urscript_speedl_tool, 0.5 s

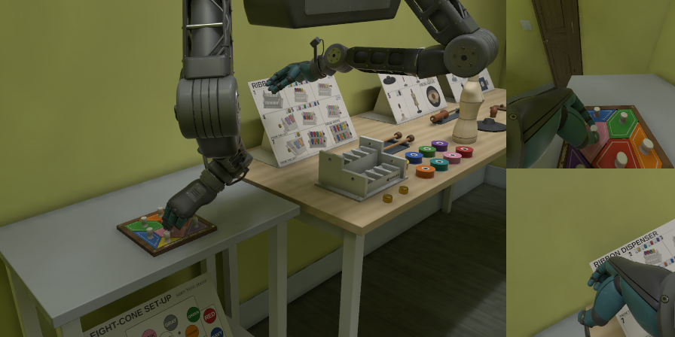R 53 305 1433, -83 54 -15, -19 0 98, 50, tips 15 14 124, 21 79 125, 4 79 126, -12 80 122. L -212 547 1020, -45 85 27, 54 3 84, 4, tips 16 -33 124, 16 -58 126, 7 -46 63, -10 -43 56. Base. Camera 580, -1 37 93, 100 2 0

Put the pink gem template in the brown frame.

speedl(in_tool([0.000, 0.000, 0.000, 0.00, 0.00, 0.00]), a=5) # right
rq_move(123) # right
set_thumb([0.000, 0.000, 0.000]) # right
set_index([0.000, 0.000, 0.000]) # right
set_middle([0.000, 0.000, 0.000]) # right
set_ring([0.000, 0.000, 0.000]) # right
speedl(in_tool([-0.001, 0.001, 0.001, 0.00, 0.00, 0.00]), a=5) # left
rq_move(218) # left
set_thumb([-0.003, 0.037, 0.006]) # left
set_index([-0.006, -0.041, 0.007]) # left
set_middle([0.000, -0.002, 0.002]) # left
set_ring([0.000, 0.002, 0.006]) # left
set_base([0.000, 0.000, 0.000])
